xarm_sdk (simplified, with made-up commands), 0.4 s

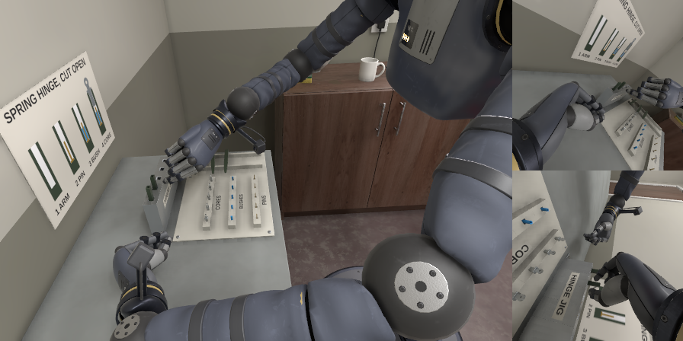R 592 -10 106, 84 -3 -55, 10 99 10, 8, tips 15 30 125, 16 63 126, 7 44 71, -10 41 63, -22 40 57. L 592 139 66, -37 -86 -34, -92 40 0, 0, tips 15 -41 124, 21 -51 126, 4 -49 125, -12 -51 122, -28 -53 110. Base. Camera 436 547 499, -4 -81 -58, -100 7 -3
right.set_servo_cartesian([592.2, -9.9, 106.2, 169.9, 56.2, 166.1])
right.set_gripper_position(71)
right.move_thumb(15.4, 30.4, 124.5)
right.move_index(15.6, 63.0, 126.1)
right.move_middle(6.6, 43.9, 70.6)
right.move_ring(-10.2, 41.4, 62.7)
right.move_little(-21.7, 40.4, 56.8)
left.set_servo_cartesian([591.7, 138.6, 66.4, -180.0, -70.0, -113.4])
left.set_gripper_position(0)
left.move_thumb(14.5, -41.2, 124.0)
left.move_index(21.3, -50.8, 125.8)
left.move_middle(3.8, -49.4, 124.7)
left.move_ring(-12.3, -50.9, 121.8)
left.move_little(-27.6, -53.1, 109.6)
base.move(0.0, 0.0, 0.0)

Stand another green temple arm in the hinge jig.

right.set_servo_cartesian([565.5, -54.7, 101.3, 159.5, 37.8, 144.6])
right.set_gripper_position(68)
right.move_thumb(15.4, 30.5, 124.5)
right.move_index(15.6, 63.0, 125.0)
right.move_middle(6.6, 43.8, 73.2)
right.move_ring(-10.2, 40.4, 65.0)
right.move_little(-21.9, 39.4, 58.9)
left.set_servo_cartesian([591.6, 138.4, 66.5, -180.0, -69.9, -113.4])
left.move_thumb(15.4, -43.4, 123.2)
left.move_index(21.5, -48.3, 124.2)
left.move_middle(3.9, -49.3, 123.9)
left.move_ring(-12.3, -51.2, 121.7)
left.move_little(-27.5, -53.5, 109.6)
base.move(0.2, 0.0, 0.0)
